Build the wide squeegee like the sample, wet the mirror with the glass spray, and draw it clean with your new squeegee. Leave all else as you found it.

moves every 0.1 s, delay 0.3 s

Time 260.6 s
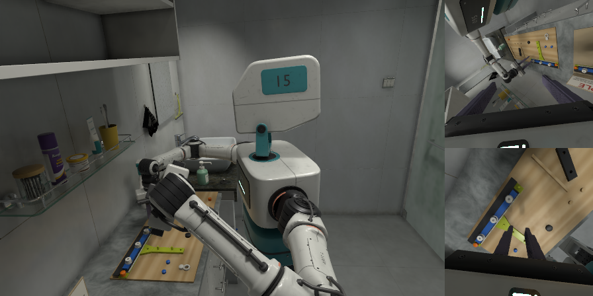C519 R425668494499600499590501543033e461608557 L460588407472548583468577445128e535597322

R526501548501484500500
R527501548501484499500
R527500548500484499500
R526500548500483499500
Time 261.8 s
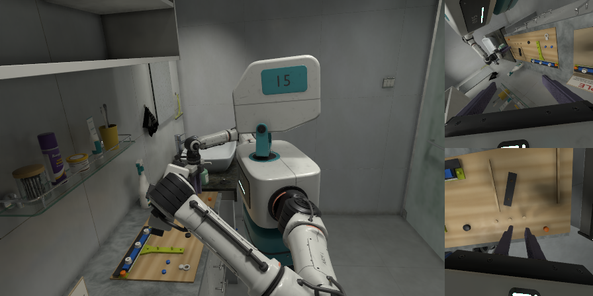C519 R461668556500600499536501593033e523603595 L460588407472548583468577445128e535597322

R516512529501490499500e523496496
R510516519501493500500e515497497
R505518510
R501515504500499500500
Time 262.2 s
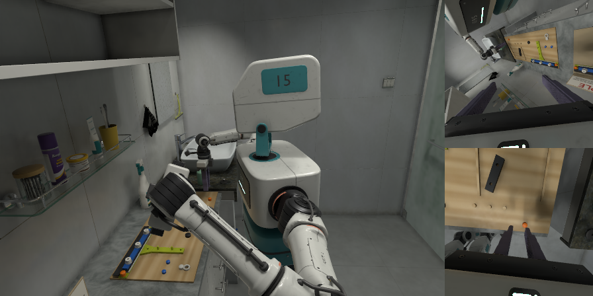C519 R472670574500600499516501599033e543601594 L460588407472548583468577445128e535597322

R500510501
R500505500
hold
R500501499
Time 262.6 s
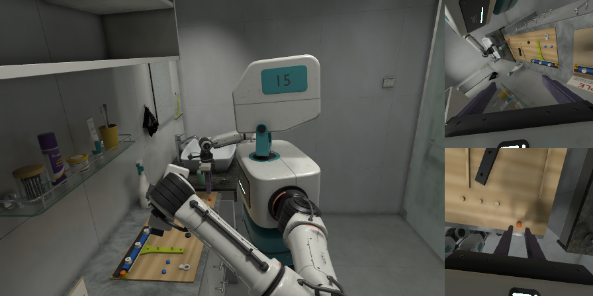C519 R474677578500600500511500599033e547600593 L460588407472548583468577445128e535597322

hold
R500500500
R500500500
R500504500
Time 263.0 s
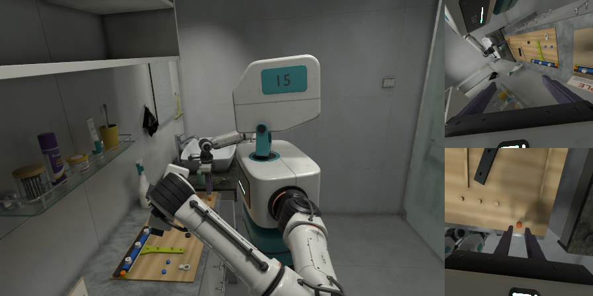C519 R474678578500600500511500599033e546600593 L460588407472548583468577445128e535597322

R500509500
R499515501
R500519500
R500517500
R500513500
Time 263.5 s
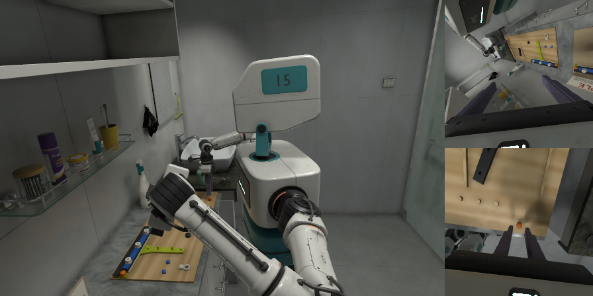C519 R474680578500600500511500599033e546600593 L460588407472548583468577445128e535597322

R500508500
R500505500
hold
R499500500500500500476
